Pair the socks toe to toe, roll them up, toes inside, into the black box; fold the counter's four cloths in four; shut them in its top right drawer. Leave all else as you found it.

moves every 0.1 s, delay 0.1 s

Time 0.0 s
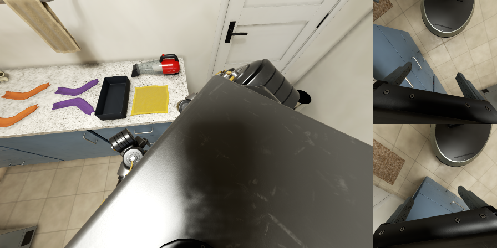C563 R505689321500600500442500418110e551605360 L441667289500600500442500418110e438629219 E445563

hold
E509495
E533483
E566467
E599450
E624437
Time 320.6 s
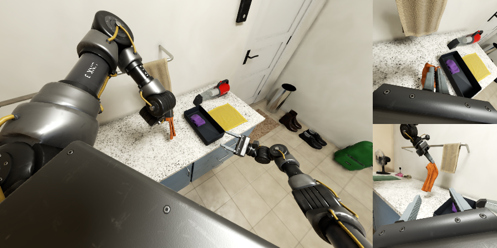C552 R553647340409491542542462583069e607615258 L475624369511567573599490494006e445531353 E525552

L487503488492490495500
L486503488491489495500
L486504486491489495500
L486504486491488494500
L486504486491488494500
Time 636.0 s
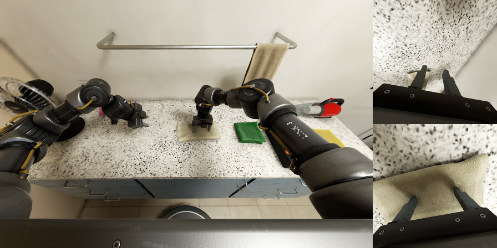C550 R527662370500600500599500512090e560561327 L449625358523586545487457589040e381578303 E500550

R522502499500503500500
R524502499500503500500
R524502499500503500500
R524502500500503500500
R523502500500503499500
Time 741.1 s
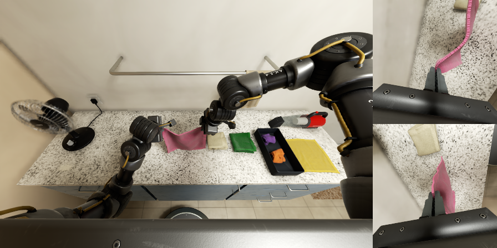C550 R523626346481592534495533406003e590532324 L470625345507579561507561421003e433637268 E500550

R497516504e490510504 L492513503
R499515509e496508502 L497513509500500499500
R500514513501500500500e497511502 L499514513499500499500
R501514515 L500514515498500499500
R500513517501500500500 L500513517
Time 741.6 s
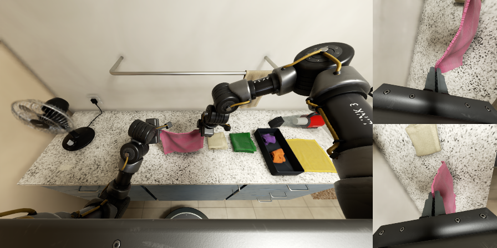C550 R522634349483592534495534406003e586537326 L466632348508579561508560421003e432639263 E500550

R500513518 L500512518499500499500
R499511519502500500500 L500511519498500499500
R500510520 L500511520498500499500
R500510522 L500511521498500499500
R500512522501500500500 L499511522498500499500
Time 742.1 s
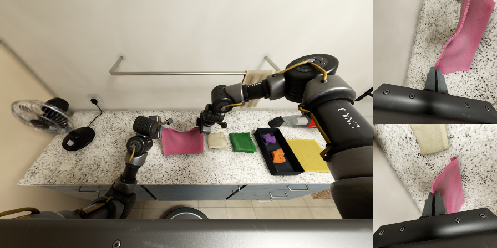C550 R521640359483592536495535407003e585544326 L466639358509581558509557418003e439638266 E500550

R500512522 L499511521498500499500
R500514520502500500500e493510502 L499513520498500499500
R500515519 L500515519498500499500
R499515518 L500515519
R499515518501501501500 L500514518498500500500
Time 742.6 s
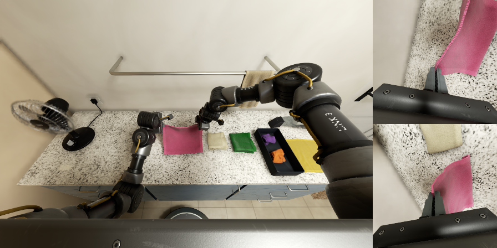C550 R521648371483591537495537407003e582550327 L466646369511583554509553416003e446635271 E500550

R500514519 L499515517498500499500
R501515518502500500500 L500514517498501499500
R500514516 L500514516
R499514514 L499513515498500499500
R500513514 L499514513
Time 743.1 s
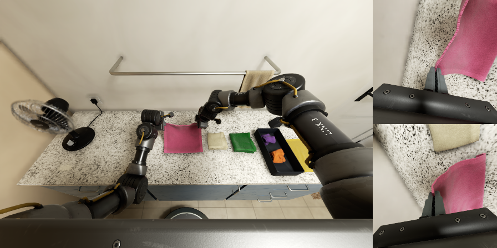C550 R521656380483591538495538408003e577558327 L466654379512585552509551414003e449632277 E500550

R500513513501500500500 L500513512499500499500
R500513512 L500513512499500500500
R500512511 L500512511498500500500
R499511511501500500500 L500511511498500499500
R499511511502501500500 L500511510
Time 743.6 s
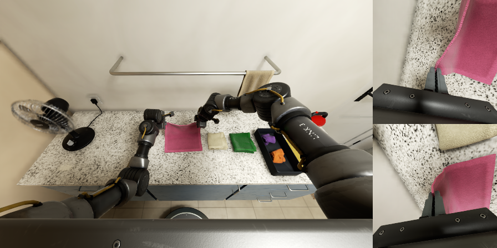C550 R521664388483590539495539408003e571566326 L465662386513587548510547412003e451627284 E500550

R500511511 L499510510499500499500
R500508507501500500500 L499508507
R500504503e498508499
hold
hold
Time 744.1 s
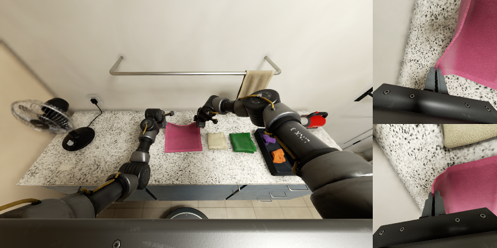C550 R520668391483590540495540409003e568570325 L466666390514587547510546412003e451625287 E500550

hold
L500500500
hold
hold
R501499495501500500500 L500499494
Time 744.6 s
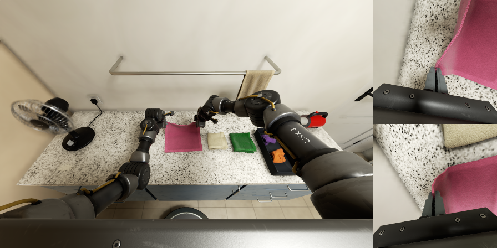C550 R521668391483590540494540409003e568570326 L466666390514587547510546412003e451625287 E500550

R502499490502500500500 L500499488
R503499487503500500500 L500499485501499500500
R502499487 L500498484
R502498487502499500500 L500498484502499500500
R502499486503499500500 L500500484
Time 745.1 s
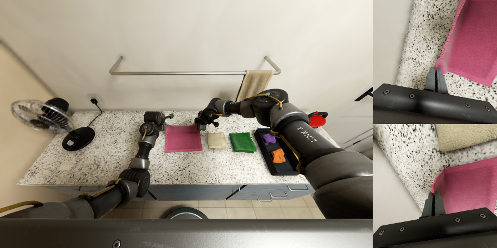C550 R521667386483589543494543410003e573569326 L465665384514586549511548413003e451629281 E500550

R502501485504500500500 L500502483502499500500
R502503485504500500500 L500503483503499500500e492511480
R502506485505500500500 L500506482504498500500e491511478
R501508484505500500500 L501509482504498500500e493511476
R501510484506501501500 L501510482505499500500
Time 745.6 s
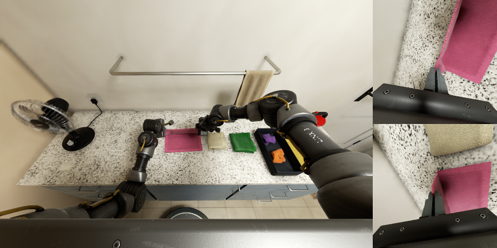C550 R523669378483585550495550413003e580570325 L466667375512583554513552416003e448635271 E500550

R502510483506501501500 L501511482505499500500
R502510483506500500500 L502511481505498500500
R502511483506500500500 L501511481506498501500
R501512484507501500500e509519492 L501512482506499501500
R501512485507501500500e507520492 L500514483505499501500
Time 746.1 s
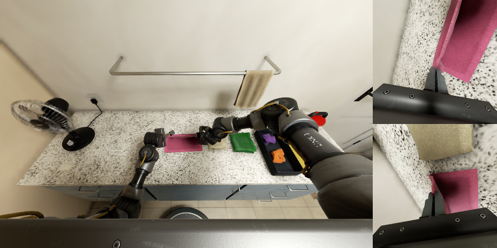C550 R523674370483579559493559419003e584576323 L466673365510578562514560422003e444640257 E500550

R501513485506501500500e504518493 L500515484505499501500
R501513487506501501500e504518492 L501513486505499500500
R501513487505501501500e506521490 L500513486505499500500
R501511488505501500500e506521489 L500513486504499501500
R500510489505501500500e504520490 L501512487504499501500
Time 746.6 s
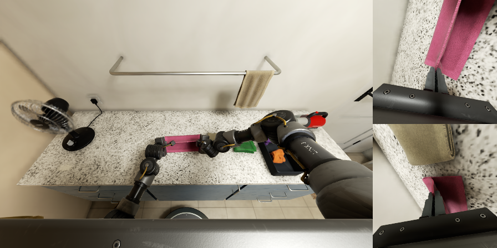C550 R524681362483573567492566426003e588586318 L467680357508572569515567427003e440643246 E500550

R500511489505501500500e500516492 L501511489504499501500
R500511490505500500500e499515493 L500512489504500501500
R500510491505500501500e499515492 L500512491503500501500
R500510491504501501500e498514492 L500512491503499501500
R501509492504501500500e495512494 L501509492503499501500
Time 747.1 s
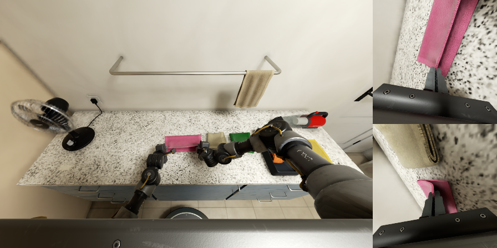C550 R524687357484567573490572432003e589595313 L467687351506568573514572432003e439644238 E500550

R500505495 L500506494502500501500
hold
R499500500
hold
R500500500
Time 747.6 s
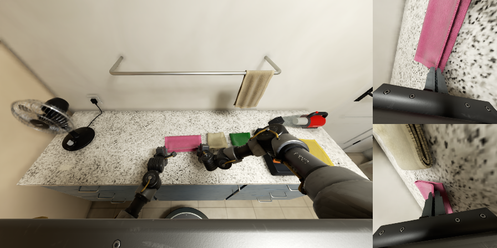C550 R524689355484565575490574434003e588598312 L467689349505566575514574434003e439644236 E500550

hold
R500499500500500500513 L500499500500500500513
R500498500e503502498 L500499500
R500498500e505504496 L500498500
R500498499e505504496 L501498499
R500498499e503503497
L500499500
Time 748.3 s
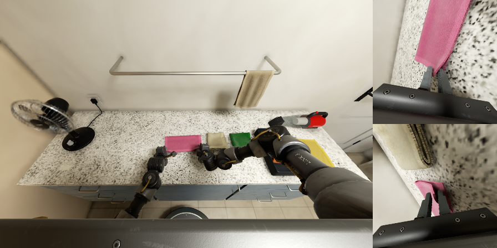C550 R524688355484565574490574433016e589599311 L467688349505566575514573434016e439644236 E500550

hold
R500500500
hold
R501495495 L500497496
R503488487 L500492490e495501492
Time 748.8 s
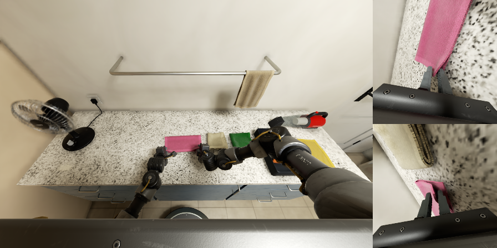C550 R524688354484565575490574434016e590600310 L467688349505566575514573434016e439644236 E500550

R504484483499499500500e516496498 L497487489499500500500
R504482486497497501500e523495495 L493484492498501500500
R504483492495494501500 L489483497497502500500
R504483496493492502500 L487482501496503500500
R502486498493492501500 L486483504496504501500
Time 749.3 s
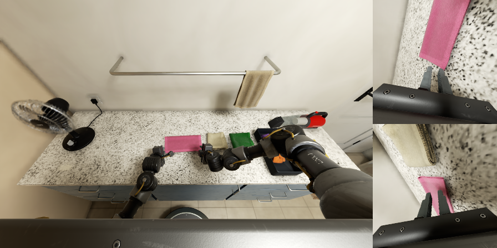C550 R526679348479569570494570429016e598596310 L464680346507569572512571431016e435644233 E500550

R501489499494492500500 L488485503498506504500
R500493501496492499500 L490488502500508506500
R499495502497493498500 L492490501502509508500
R499497503497493497500 L493491501503510509500
R499497504497492497500 L494491502503511510500
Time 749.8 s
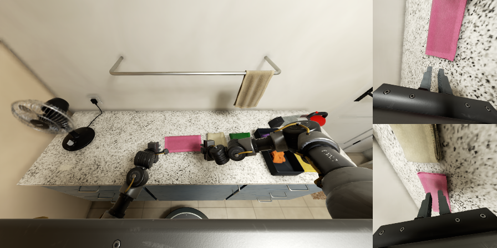C550 R526675348471575560505564423016e606590310 L458673347509570570496571430016e428643235 E500550

R499498504497492497500 L493491502503512510500
R499498504497492497500 L493491502503512510500
R498497503497492497500 L493490501503512511500e478496507
R499497503497492497500 L493490501503513512500e476495508
R499496504497491496500 L492490501503513511500
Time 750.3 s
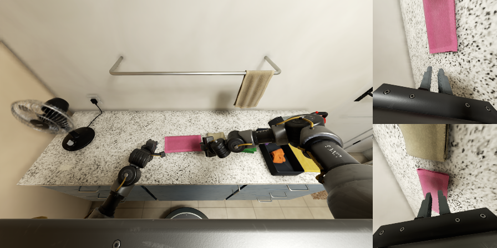C550 R526673350467579552520559422016e605584313 L454668347511569572467571438016e418641237 E500550

R499497504497491496500 L492489502503513511500
R498497504497491497500 L492489502503513512500
R498497503497491497500 L493489502503513512500
R499496504497491496500 L493489501503514512500
R499496504497491496500 L492489501503514512500
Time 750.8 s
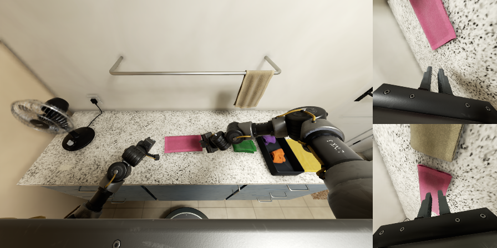C550 R525672352465584542537553424016e604579316 L450662348513567573439563453016e407638241 E500550

R499496504497491496500 L491489501503513512500
R499497504497491497500 L492490501503513511500
R499497504497491497500 L492490502503513511500
R499497503497491496500e490488507 L493490502503513511500
R499497503497491496500 L493490501503513511500
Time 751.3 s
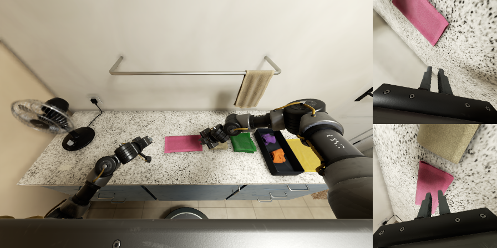C550 R525670354465588531553546429016e600573319 L446657349517566573417549474016e396633246 E500550

R499497504497491497500 L493490501503513511500
R499497503497492497500 L493491501503512511500
R500496503497493497500 L494491501503511510500e482486511
R500497503497493497500 L494491501502511510500e482485511
R500497503498492497500 L494491501502511510500e484487510
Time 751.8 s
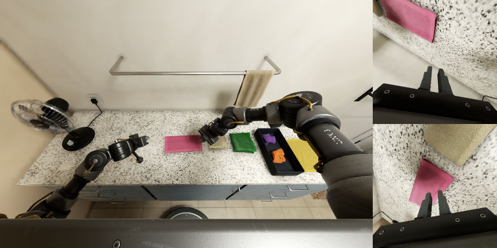C550 R524668356466592520566538436016e594568322 L442651350520566572405530499016e384625252 E500550

R500497503498493497500 L494492501502511509500
R499497503498493497500 L494492501502510509500
R499497503498493498500 L494492501502509508500
R500497503498494498500 L494493501503509508500
R500498503498494498500 L495493501502509508500
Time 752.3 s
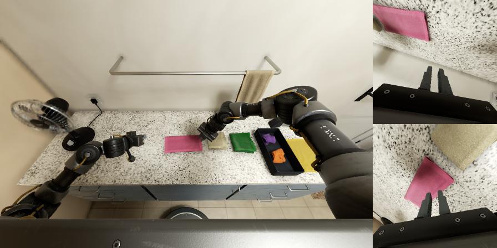C550 R524667358468594513575534443016e591565324 L439647350522566571402516515016e379620255 E500550

R500498502498494497500 L496493500502509508500
R500498502498495497500 L495493501502509507500
R500498502498494498500 L495494501502508507500
R500498502 L496495501501506506500
R500498501499498499500
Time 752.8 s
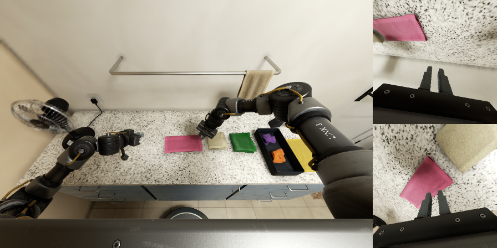C550 R524666359471595506582528451016e586563325 L437644350524567570405501531016e375615258 E500550

hold
R500500500
hold
hold
Re506513497
Re510523494
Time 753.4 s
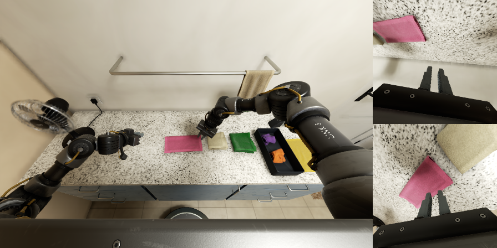C550 R524666359472596506583527451016e585562326 L436644351524567570405500532016e374614259 E500550

Re511525492
Re508525492
Re506525492
Re503525492
Re502525491
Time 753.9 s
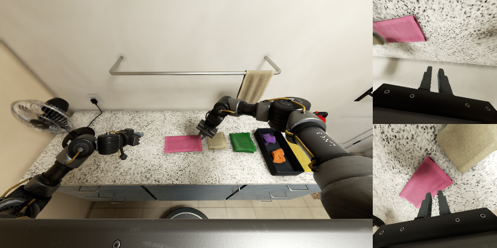C550 R524665359471596506583528451016e589575322 L436644351524567570405500532016e374614259 E500550

Re500524491
Re499525490
Re497525489
Re495524490
Re493522490
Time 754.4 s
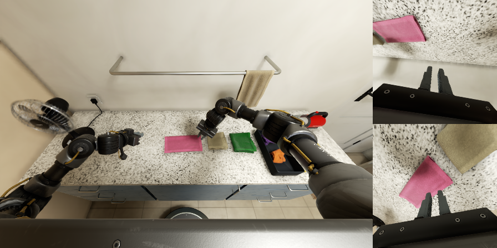C550 R524665359471596506583528451016e589588317 L436644351524567570405500532016e374614259 E500550

Re492522490
R498503500501498499540
R494508501501494497540
R491511503501491495540
R490514503500489494540
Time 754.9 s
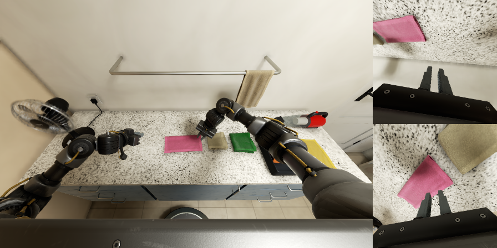C550 R523667359473596505585526455026e584596314 L436644351524567570405500532016e374614259 E500550

R489515503500488494540
R488516503501487494540
R487518503501485493531
R487518504501485492500
R486518504502485492500
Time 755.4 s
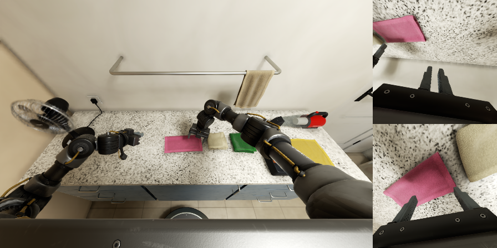C550 R517676361483599501596516476098e568592318 L436644351524567570405500532016e374614259 E500550

R486518504501485492500
R487514510503488494500
R491512507503492496500e448493488
R494515499501495497500e477504490
R497517494499496497500e503515493
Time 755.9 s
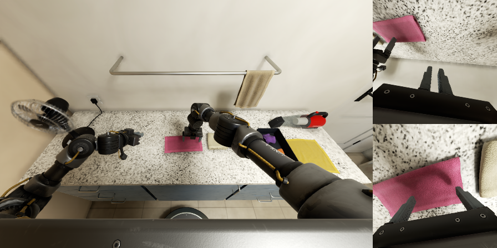C550 R511684365494600502600506500100e540587315 L437644351524567570405500532016e374614259 E500550

R500517500499497497500e506516494
R500517503500497497500
R498512500500498498500
hold
hold
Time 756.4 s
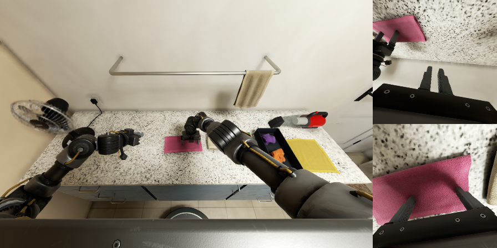C550 R509692363500600499600500506100e538593312 L436644351524567570405500532016e374614259 E500550

hold
R500501498e503504499
R501501491e509509498
R502501485e518517496
R503501481e524522494
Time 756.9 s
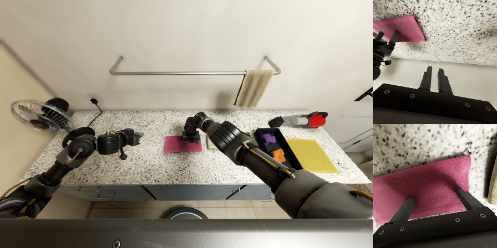C550 R509692362500600501600500506100e540595311 L436644351524567570405500532016e374614259 E500550

R503501480
R504501480
R503501483
R502501486499501500500
R501501491
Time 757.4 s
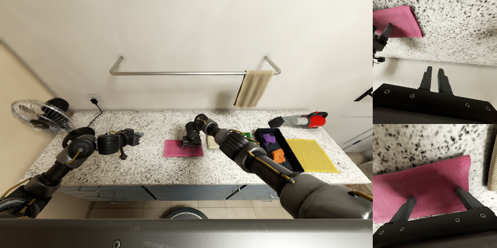C550 R510692353499600501600500506100e551605308 L436644351524567570405500532016e374614259 E500550

R501501496499500500500
hold
hold
R502501492
R503501484
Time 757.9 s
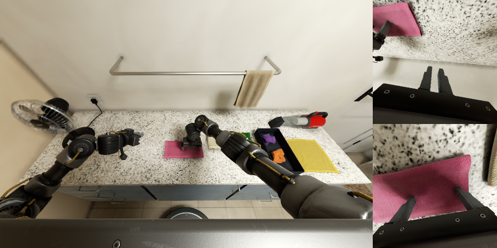C550 R511692351500600500600500505100e553607307 L436644351524567570405500532016e374614259 E500550

R504501479
R504501478
R504501478
R504501477
R504501477
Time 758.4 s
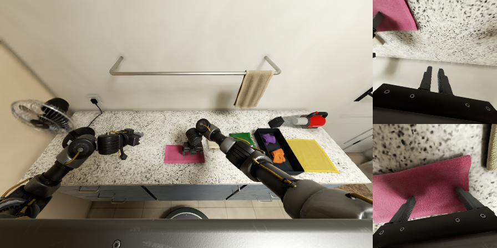C550 R512692342500600500600500505100e559614302 L436644351524567570405500532016e374614259 E500550

R503500478500500500500e515502500
R508501478e522492509
R516502479e527491509
R523502481e530494505
R527501483e532494504
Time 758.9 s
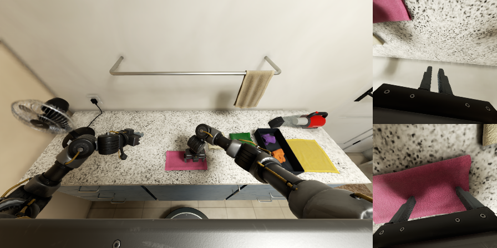C550 R516692330500600501600500505100e569615302 L437644351524567570405500532016e374614259 E500550

R530501487e533491505
R531501493e532487506
R532501497e531486506
R532501499e530486504 L500500500
R530501499499500500500e527487503
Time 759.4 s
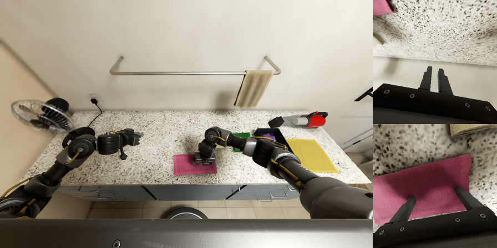C550 R530692325500600501600500505100e586609304 L436644351524567570405500532016e374614259 E500550

R529501499e525486502
R529501499e524486502
R527501500e522488500
R525502500
R523501499
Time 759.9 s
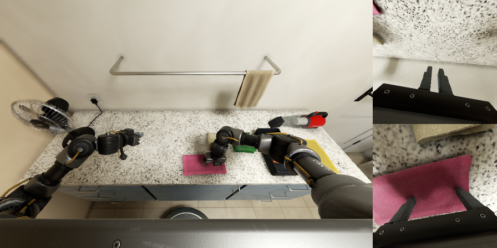C550 R545692325500600500600500505100e599602305 L436644351524567570405500532016e374614259 E500550

R523501499
R521502499
R515502500
R508501500
hold
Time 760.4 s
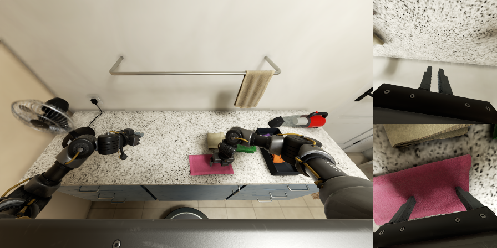C550 R555692325499600500600501505100e607601303 L436644351524567570405500532016e374614259 E500550

hold
R500493504
R497485507e497487511
R485484505e488483518
R473489501500500499500e477485521
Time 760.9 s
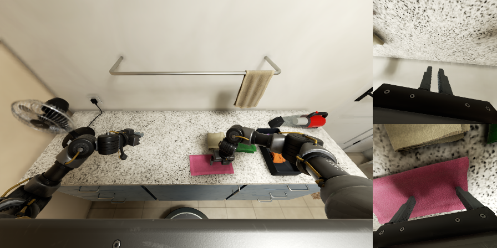C550 R555689327500600500600500505100e607598304 L436644351524567570405500532016e374614259 E500550

R467492499e470488521
R467493498e470489519
R471494498500500499500e472491515
R477495499e476493511
R488496499e486495506
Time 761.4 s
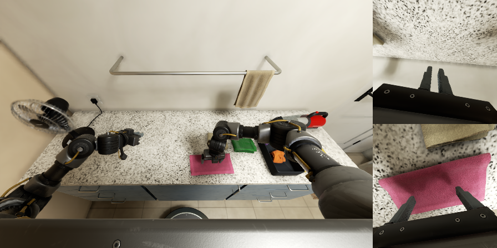C550 R540685326501600500600499505100e593592314 L437644350524567570405500532016e374614259 E500550

R496499499
hold
hold
R495500500500500500492
R490501500500500499500
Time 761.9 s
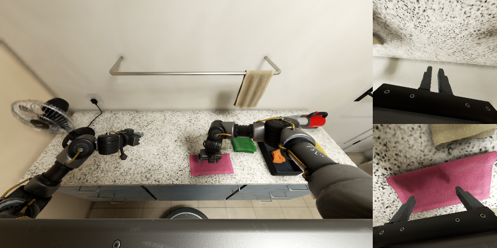C550 R536684326501600500600499505100e589591316 L436644351524567570405500532016e374614259 E500550

R486502499500500499492
R485502499500500499492e482498505
R484502499500500499492e479493508
R483502500500500499492e478495506
R482502499500500498492
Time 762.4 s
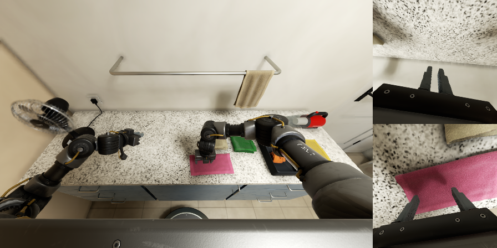C550 R528685326503600500600497505076e581590318 L436644350524567570405500532016e374614259 E500550

R481502499500500498492
R480503498500500499492
R481503498500500499492
R482503499500500499492
R484505500500500499494
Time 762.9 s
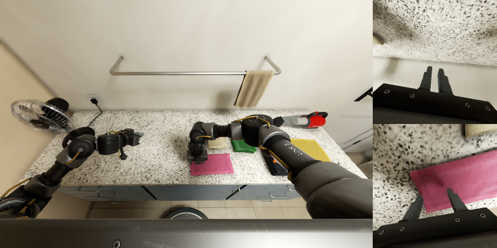C550 R518687325506600500600494505056e569591318 L436644351524567570405500532016e374614259 E500550

R488508499500500499500
R492511499
R496513500501500499500
R500512500
R501507500
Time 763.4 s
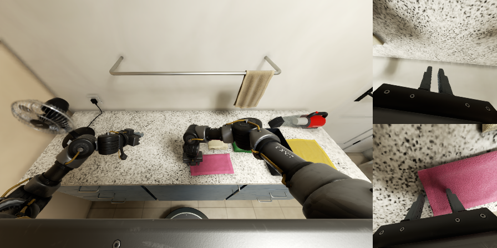C550 R513692325508600500600492505054e561594317 L436644350524567570405500532016e374614259 E500550

hold
hold
R501501500500500500492
R503502500
R504502500500500501492
R505501500500500501492
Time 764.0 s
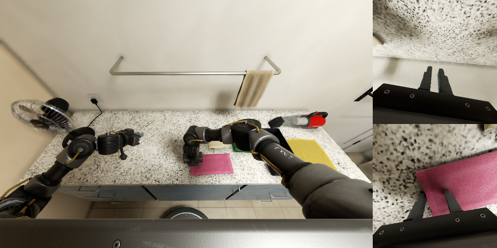C550 R514693325508600501600492505042e561595316 L436644351524567570405500532016e374614259 E500550

R506501500500500500492
R506501500500500500492
R506501500500500500492
R505502500500500500492
R505502500500500500492
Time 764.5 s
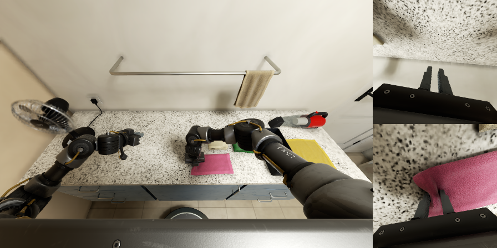C550 R516693325508600501600492505026e563595316 L436644351524567570405500532016e374614259 E500550

R505502500500500500492
hold
R502502500499500500494
hold
R501502500500500500495
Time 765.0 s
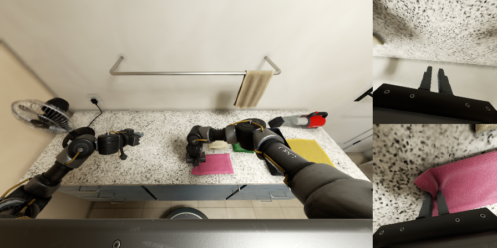C550 R518693326508600500600492505012e565594317 L436644351524567570405500532016e374614259 E500550

hold
hold
hold
R504497500500500502496
R508491500500500504500
